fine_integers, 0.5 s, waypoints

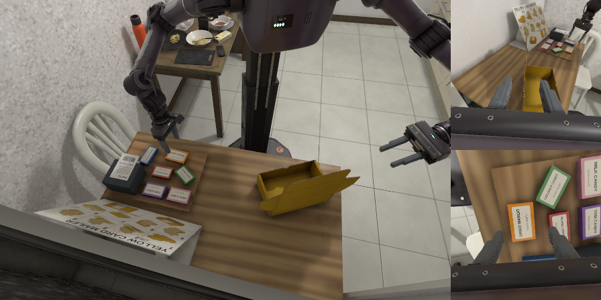R 205 -455 114, 19 6 -98, 87 -48 13, 72. L 525 194 301, 5 -93 -37, -100 -5 -1, 44. Base. Camera 804 -309 906, -55 6 -83, 18 98 -5
20502,-45457,11436,26488,15830,3030,7156,52540,19382,30120,15222,-14589,10394,4364,0,0,0

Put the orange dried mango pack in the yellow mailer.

20847,-45519,2574,27537,16308,1575,7156,52522,19358,30134,15221,-14591,10392,4364,7,3,-4
